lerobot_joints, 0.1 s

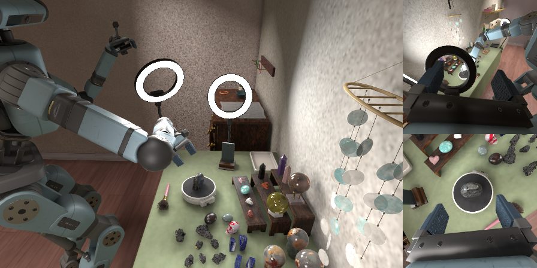R joints 53 55 -82 109 -149 103 129, 520 -410 187, 20 -63 -75, -95 -30 0, 94. L joints 44 12 -14 108 -76 83 -48, 533 86 602, -18 -98 -7, -95 19 -26, 94. Torso joints 421. Camera -12 -1120 785, 58 66 -48, 75 -66 -1
{"right_j1.pos": 52.9, "right_j2.pos": 54.5, "right_j3.pos": -82.0, "right_j4.pos": 109.4, "right_j5.pos": -149.5, "right_j6.pos": 102.8, "right_j7.pos": 129.5, "right_grip.pos": 99, "left_j1.pos": 44.1, "left_j2.pos": 11.7, "left_j3.pos": -13.7, "left_j4.pos": 107.5, "left_j5.pos": -75.5, "left_j6.pos": 82.5, "left_j7.pos": -47.8, "left_grip.pos": 100, "t1.pos": 420.9}

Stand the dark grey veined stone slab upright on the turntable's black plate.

{"right_j1.pos": 53.8, "right_j2.pos": 54.5, "right_j3.pos": -83.0, "right_j4.pos": 109.5, "right_j5.pos": -148.8, "right_j6.pos": 102.9, "right_j7.pos": 130.0, "right_grip.pos": 99, "left_j1.pos": 44.0, "left_j2.pos": 11.8, "left_j3.pos": -13.7, "left_j4.pos": 107.5, "left_j5.pos": -75.6, "left_j6.pos": 82.5, "left_j7.pos": -47.9, "left_grip.pos": 100, "t1.pos": 421.7}
